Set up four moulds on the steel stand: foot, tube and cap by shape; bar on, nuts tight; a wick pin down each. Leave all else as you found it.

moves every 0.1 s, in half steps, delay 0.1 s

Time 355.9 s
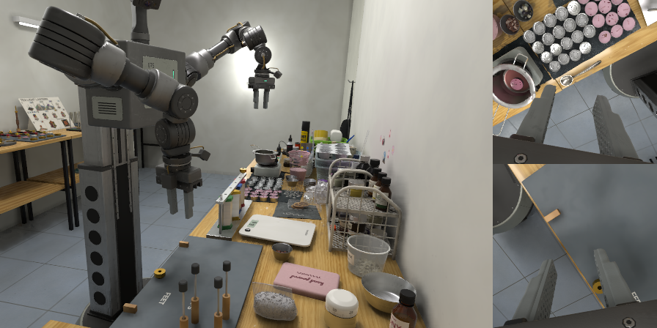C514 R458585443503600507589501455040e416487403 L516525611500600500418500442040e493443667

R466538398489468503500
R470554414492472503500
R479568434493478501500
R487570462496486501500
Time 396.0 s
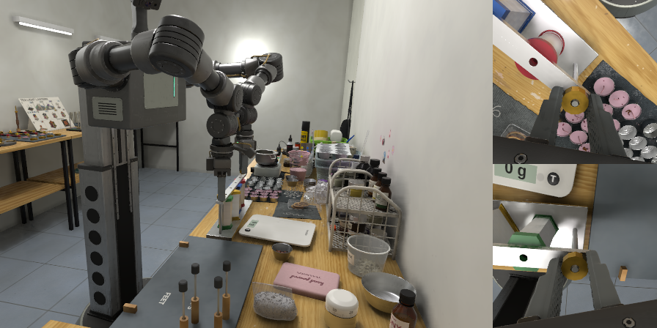C514 R483583481500600500500500400025e462482434 L499582555500600500480500598025e524482602

R499500501500610500500 L499500501500616500500
R499500501500612500500e500508497 L499500501500616500500e496488493
R499500501500610500500 L500500503501616499500
R499500501500612500500 L500500503500616500500
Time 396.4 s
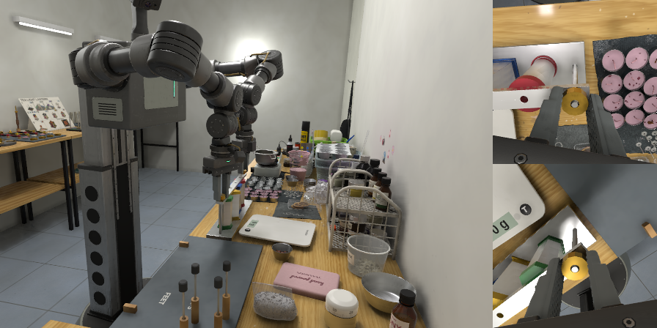C514 R483583481500600500424500434025e461485433 L499582555500600500564500577026e523479600

R499500501500612500500 L499500501500616500500
R499500501500612500500e499508499 L500498500500616500500e496488490
R500500500500612500500 L500498500500618500500
R500500500500612500500 L500498500500616500500
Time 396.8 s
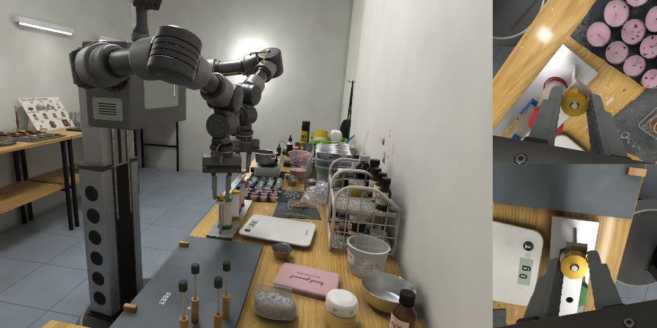C514 R483583481500600500400500496026e461487432 L499582556500600500599500517026e523478600

R500500500500612500500 L499500499500616500500
R499500499500612500500e497508497 L499500499500616500500e494486489
R499500499500614500500e500494500 L497500500500618500500
R497498500500588500500e501482501 L499498501500614500500
